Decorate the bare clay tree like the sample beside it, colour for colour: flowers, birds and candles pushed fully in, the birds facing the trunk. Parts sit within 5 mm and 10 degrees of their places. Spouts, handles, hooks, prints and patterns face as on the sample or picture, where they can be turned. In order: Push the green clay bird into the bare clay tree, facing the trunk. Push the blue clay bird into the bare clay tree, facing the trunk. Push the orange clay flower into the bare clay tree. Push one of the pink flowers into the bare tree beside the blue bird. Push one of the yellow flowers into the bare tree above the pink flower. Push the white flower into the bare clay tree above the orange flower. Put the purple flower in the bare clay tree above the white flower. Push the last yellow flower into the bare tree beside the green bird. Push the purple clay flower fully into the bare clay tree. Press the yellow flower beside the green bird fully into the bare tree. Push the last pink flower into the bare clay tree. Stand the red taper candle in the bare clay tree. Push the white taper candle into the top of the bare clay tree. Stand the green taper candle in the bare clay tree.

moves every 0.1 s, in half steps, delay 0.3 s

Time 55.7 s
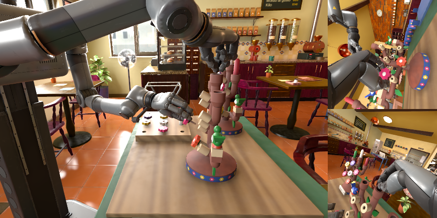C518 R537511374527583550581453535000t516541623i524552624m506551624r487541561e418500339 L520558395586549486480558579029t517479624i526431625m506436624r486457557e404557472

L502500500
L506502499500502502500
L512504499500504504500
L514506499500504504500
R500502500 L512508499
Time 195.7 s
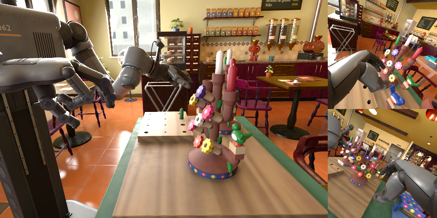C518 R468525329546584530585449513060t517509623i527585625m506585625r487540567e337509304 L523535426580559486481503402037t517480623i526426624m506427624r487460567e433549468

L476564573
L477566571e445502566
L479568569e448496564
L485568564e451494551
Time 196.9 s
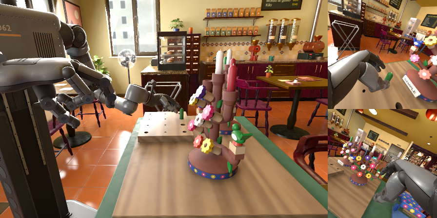C518 R468526329546584530585449513060t517509623i527585625m506585625r487540567e337509304 L515571461579560488482504402037t517480623i526426624m506427624r487460567e405552499

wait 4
L500500498
hold
hold
hold
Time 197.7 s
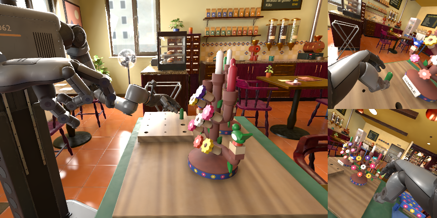C518 R468526329546584530585449513060t517509623i527585625m506585625r487540567e337509304 L515571461579560488482504402037t517480623i526426624m506427624r487460567e405552499

L508504499t500495500i500504500m500504500
L516510498
L520514496i500504500
L518514496t500497500i500504500m500504500
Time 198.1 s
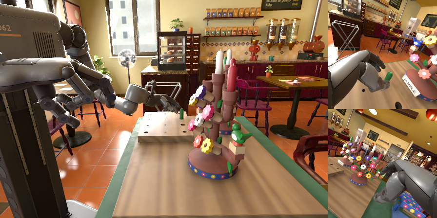C518 R468526329546584530585449513060t517509623i527585625m506585625r487540567e337509304 L515572461579560488482504402037t517480623i526426624m506427624r487460567e405553499

L516512496t500497500i500504500m500504500
L514510497i500504500m500504500
L508506499498500500500t500497500i500504500m500504500
Lt500497500i500504500m500504500
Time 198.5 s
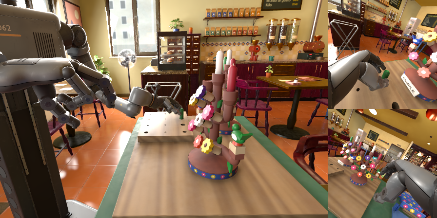C518 R468526329546584530585449513060t517509623i527585625m506585625r487540567e337509304 L520574460579560488482504402027t517475623i525432624m506432624r487460567e408553497

Lt500497500i500504500m500504500
L500498500t500497500i500504500m500504500
Lt500497500i500505500m500504500
Lt500501500i500505500m500504500
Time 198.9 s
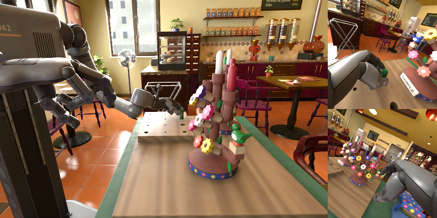C518 R468526329546584530585449513060t517509623i527585625m506585625r487540567e337509304 L521576460579560487482503402020t517472623i525436625m506436624r487460567e409553496

Lt500495499i500502499m500502499
Lt501482494i499507497m500507497r500499498
Lt503469488i499512495m500511494r500500497
Lt504468486i499515494m500514493
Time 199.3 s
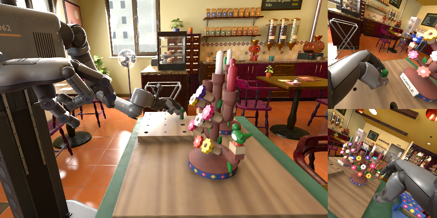C518 R468526329546584530585449514060t517509623i527585625m506585625r487540567e337509304 L521575460579560487482503402015t517472624i525440625m506440625r487460567e409553496

Lt504469487i499516494m500515493r500500497
Lr500500497
L500498500
L500488500r500500497
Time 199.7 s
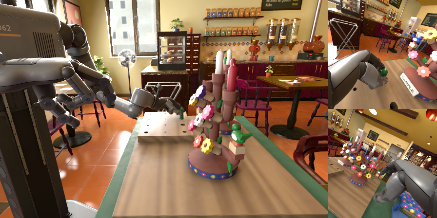C518 R468525329546584530585449514060t517509623i527585625m506585625r487540567e337509304 L521576460579560487482503402011t517468622i525440624m506440624r487460564e409553496

L500474500
L500462500e507496505
L500454500m500515492r500499497e511494505
L503444490e515498494
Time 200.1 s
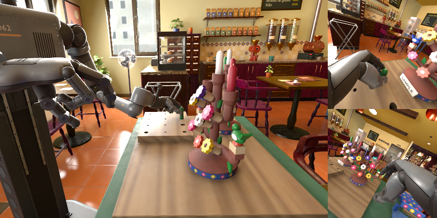C518 R468526329546584530585449514060t517509623i527585625m506585625r487540567e337509304 L521574460579560487482503402011t516467623i525440625m506440624r487460560e409553496

L505432475e526500481
L510422459e541502468
L512416444500502500500t505471487i499517493r500499499e551500454
L515416434e558494444
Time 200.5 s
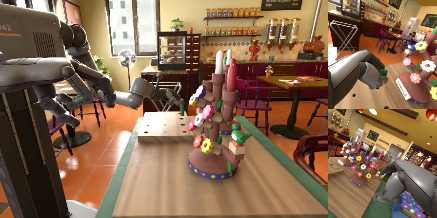C518 R468525329546584530585449514060t517509623i527585625m506585625r487540567e337509304 L521562459579560487482503402011t516467623i525440625m506440624r487459557e411552496

L515416430e564488437
L515420428e563484433
L516422428500502502500e563478431
L518424424e561470429
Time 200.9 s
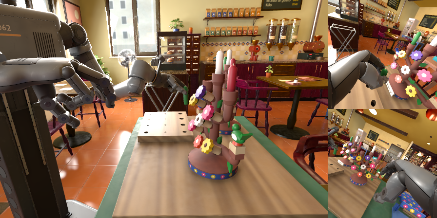C518 R468525329546584530585449513060t517509623i527585625m506585625r487540567e337509304 L524544446579560487481503402011t517467623i525440625m506440624r486458556e422552487

L516426422500502500500e552468420
L516428422e543462417
L518430420500502500500
L517432416
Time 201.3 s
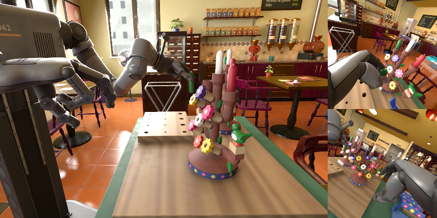C518 R468525329546584530585449513060t517509623i527585625m506585625r487540567e337509304 L528527429578561486481503402011t517467623i525440625m506440624r486458556e436547472

L517436416500502500500
L517448416500502500500
L516464424500502500500
L512488444500502500500
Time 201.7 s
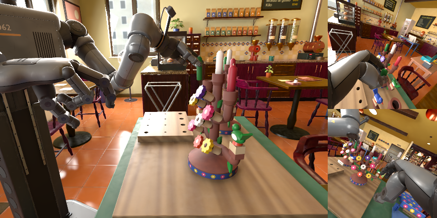C518 R468526329546584530585449513060t517509623i527585625m506585625r487540567e336509304 L532511411578561486480503402011t517467623i525440625m506440624r486458556e446537454

L507508467
L503512486
L502508498
hold
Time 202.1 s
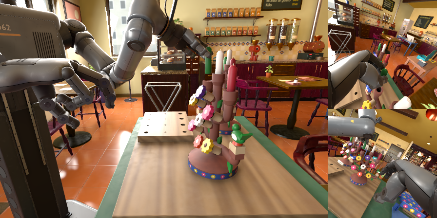C518 R468526329546584530585449513060t517509623i527585625m506585625r487540567e336509304 L535506396578562486479503402011t517467623i525440625m506440624r486458556e450526441

hold
hold
L500506500505500506500
L500512498509500509500
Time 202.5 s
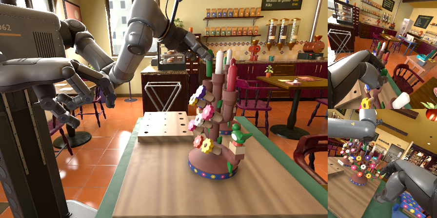C518 R468526329546584530585449514060t517509623i527585625m506585625r487540567e336509304 L536507395578561485479503402011t517467623i525440625m506440624r486458556e450526440

L502514498507500505500
L502514500504500502500
L500514500
L500516500
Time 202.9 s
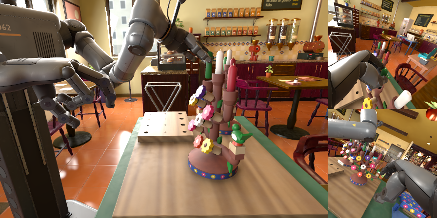C518 R468525329546584530585449514060t517509623i527585625m506585625r487540567e337509304 L536509395575564487479505402011t517467623i525440625m506440624r486458556e450526439

L500518498500500502500
L502524498
L504530498500500504500e501506506
L506534497
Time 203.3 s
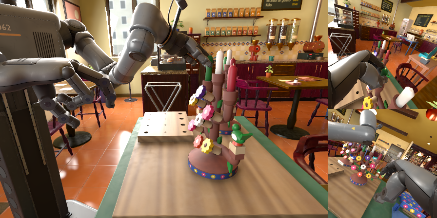C518 R468526329546584530585449514060t517509623i527585625m506585625r487540567e337509304 L536512395575565488479507402011t517467623i525440625m506440624r486458556e449526439

L510536495
L508534495500500504500
L506526495
L506524497
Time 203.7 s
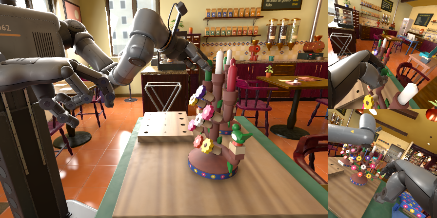C518 R467525329546584530585449514060t517509623i527585625m506585625r487540567e337509304 L536516395575566489479507402010t518467622i525440625m506440623r486458556e449527440

L506518499
L506510499
L504508500498500502500
L504508502
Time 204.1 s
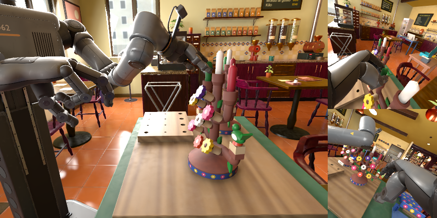C518 R467525329546584530585449514060t517509623i527585625m506585625r487540567e337509304 L536517395575566489479507402010t519466622i525439625m506440623r486458556e449528440

L502506502500500500500
L502506500
hold
hold
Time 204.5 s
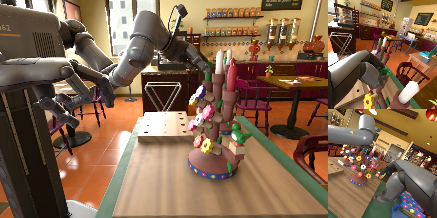C518 R467525329546584530585449513060t517509623i527585625m506585625r487540567e337509304 L536517395574566488479507402010t518467622i525439625m506440623r486458556e449528440

L502502500t501485495i499509497m500508497
L500500500500500500500t500499500i500501500m500501500
Lt500501500i500499500m500499500
Lt500501500i500498500m500498500
Lt500501500i500498500m500498500
Lt500502500i500498500m500497500
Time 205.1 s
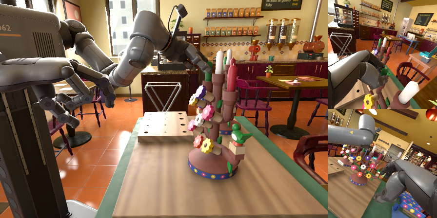C518 R467525329546584530585449513060t517509623i527585625m506585625r487540567e336509304 L536516395575566489479507402012t518468623i525439625m506440624r486458556e449528440

L500500500t500506500i501494499m500493500r500501504
Lt499507500m500493500r500502506
Lt499505501i500496500m500496501r500502508
L498498500t499503501i500497501m500497501
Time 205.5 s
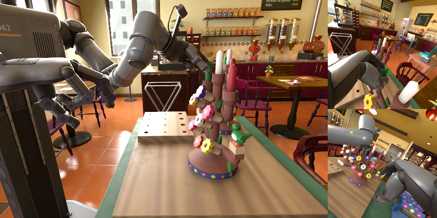C518 R468525329546584530585449513060t517509623i527585625m506585625r487540567e337509304 L536517395575566489479507402017t518470623i525436625m506436624r486458556e449528440

L488490501t499507501i501493501m500493501r500500504
L476480505502502500500t500512500i501488500m500488500
L463470510510510497500t500516500i502484500m500484500r500500502
L452462517517518494500t500514500i501487500m500487500
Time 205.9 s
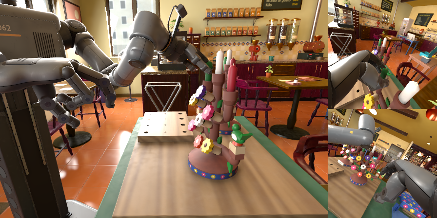C518 R468525329546584530585449513060t517509623i527585625m506585625r487540567e337509304 L535516395575566489479507402030t517477624i526430625m506430625r487460564e449528440

L447468530521522492500
L446480544521524492500e495536569
L452496555523526493500e485542582
L457508565523526493500e462552580
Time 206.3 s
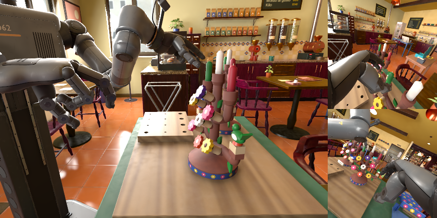C518 R468526329546584530585449513060t517509623i527585625m506585625r487540567e337509304 L526509397575564487470517406062t517492624i527414625m506414625r487460567e448531444

L457506565523524492500e445554570
L452498559523522492500e449542568
L458494545517518494500
L469494529512512497500
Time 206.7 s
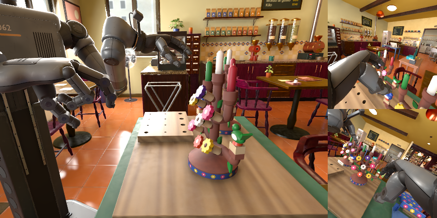C518 R468525329546584530585449514060t517509623i527585625m506585625r487540567e337509304 L517509408576563484455532417066t517495624i527412625m506412625r487460567e443541461

L485498514508506497500
hold
L502500500
hold
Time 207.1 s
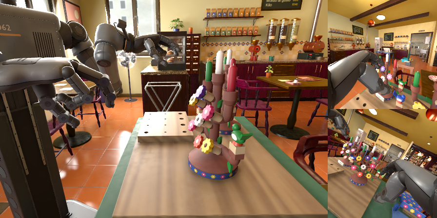C518 R467525329546584530585449514060t517509623i527585625m506585625r487540567e337509304 L507508418576562482446546430066t517495624i527412625m506412625r487460567e435548474

hold
hold
L500500500
hold
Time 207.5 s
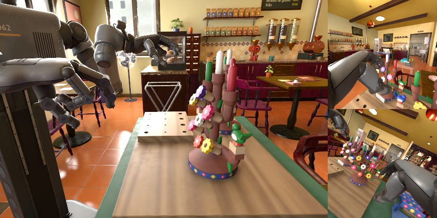C518 R468526329546584530585449513060t517509623i527585625m506585625r487540567e337509304 L507508418576562482446547430066t517495624i527412625m506412625r487460567e435548475

hold
hold
hold
hold
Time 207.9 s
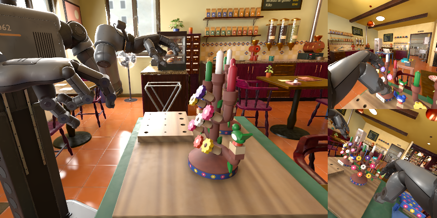C518 R468526329546584530585449513060t517509623i527585625m506585625r487540567e336509304 L507508418576562482446546430066t517495624i527412625m506412625r487460567e435548475

hold
hold
hold
hold
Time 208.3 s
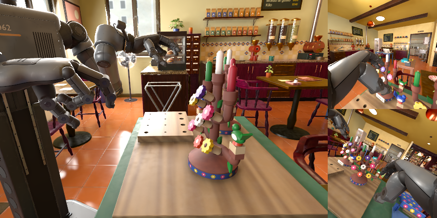C518 R468526329546584530585449513060t517509623i527585625m506585625r487540567e336509304 L507508418576562482446546430066t517495624i527412625m506412625r487460567e435548475

done
